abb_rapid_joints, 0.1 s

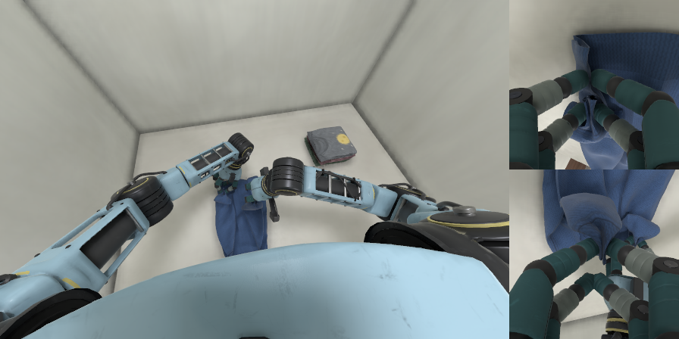R joints 22 39 -58 139 30 -92 -19, 324 -59 956, 27 24 -93, -7 97 23, 0, tips 18 -1 131, 19 15 131, -19 4 131, -19 -5 132. L joints 51 -1 -79 56 -132 105 -35, 420 56 838, -20 41 -89, -8 -91 -40, 0, tips 19 4 128, 19 -12 127, -19 -11 133, -19 5 132. Torso joints 796. Base. Camera 119 -14 1479, 49 -10 -87, -19 -98 0
T_ROB_R: MoveAbsJ [21.7,38.9,-57.8,138.5,30.3,-92.1,-19.4], vmax, fine, tool0;
T_ROB_R: g_MoveTo 0.0;
T_ROB_R: Set_thumb [18.5,-1.4,131.3];
T_ROB_R: Set_index [18.6,14.7,131.1];
T_ROB_R: Set_middle [-18.6,4.2,131.5];
T_ROB_R: Set_ring [-18.6,-4.7,131.6];
T_ROB_L: MoveAbsJ [51.1,-1.3,-78.5,56.1,-132.2,104.7,-34.5], vmax, fine, tool0;
T_ROB_L: g_MoveTo 0.0;
T_ROB_L: Set_thumb [18.9,3.9,128.2];
T_ROB_L: Set_index [18.6,-11.7,127.5];
T_ROB_L: Set_middle [-18.6,-11.2,132.8];
T_ROB_L: Set_ring [-18.6,5.2,132.3];
Set_torso [795.6];
Set_base [0.0,0.0,0.0];

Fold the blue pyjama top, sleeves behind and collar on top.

T_ROB_R: MoveAbsJ [21.7,38.9,-57.8,138.5,30.3,-92.0,-19.5], vmax, fine, tool0;
T_ROB_R: Set_thumb [18.4,29.4,106.6];
T_ROB_R: Set_index [18.6,-31.1,95.2];
T_ROB_R: Set_middle [-18.6,-37.6,91.6];
T_ROB_R: Set_ring [-18.6,38.0,91.7];
T_ROB_L: MoveAbsJ [51.5,-5.8,-80.7,49.5,-133.6,104.0,-35.5], vmax, fine, tool0;
T_ROB_L: Set_thumb [18.9,-4.8,123.9];
T_ROB_L: Set_index [18.6,3.4,120.3];
T_ROB_L: Set_middle [-18.6,36.6,91.7];
T_ROB_L: Set_ring [-18.6,-39.7,89.6];
Set_base [-0.2,0.1,0.0];
